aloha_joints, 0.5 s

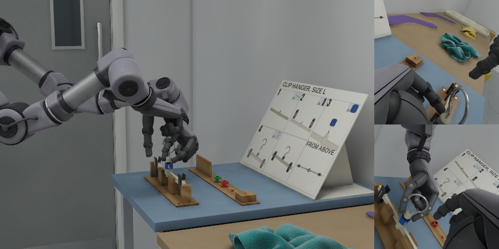R joints 49 -3 75 37 -94 -46, 669 -125 967, 9 15 -98, 49 85 17, 61, tips 15 -6 124, 25 98 125, 5 43 74, -11 40 66, -27 38 59. L joints 51 -11 51 42 -77 12, 667 -25 907, -37 -73 -57, -93 31 20, 8, tips 14 -30 125, 22 -62 125, 5 -44 67, -12 -42 60, -28 -39 53. Torso joints 408. Base. Camera 971 -1486 1263, -17 97 -17, 98 17 0
[0.888, -0.184, 0.882, 0.740, -1.336, 0.207, 0.08, 0.014, -0.030, 0.125, 0.022, -0.062, 0.125, 0.005, -0.044, 0.067, -0.012, -0.042, 0.060, -0.028, -0.039, 0.053, 0.850, -0.046, 1.315, 0.644, -1.642, -0.794, 0.64, 0.015, -0.006, 0.124, 0.025, 0.098, 0.125, 0.005, 0.043, 0.074, -0.011, 0.040, 0.066, -0.027, 0.038, 0.059, 0.408, 0.000, 0.000, 0.000]

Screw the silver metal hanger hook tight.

[0.923, -0.157, 0.829, 0.768, -1.328, 0.186, 0.11, 0.015, -0.028, 0.125, 0.022, -0.064, 0.125, 0.005, -0.044, 0.073, -0.012, -0.041, 0.064, -0.027, -0.038, 0.058, 0.864, -0.072, 1.350, 0.622, -1.677, -0.759, 0.64, 0.015, -0.005, 0.124, 0.025, 0.098, 0.125, 0.005, 0.044, 0.074, -0.012, 0.040, 0.065, -0.027, 0.038, 0.059, 0.408, 0.000, 0.000, 0.000]
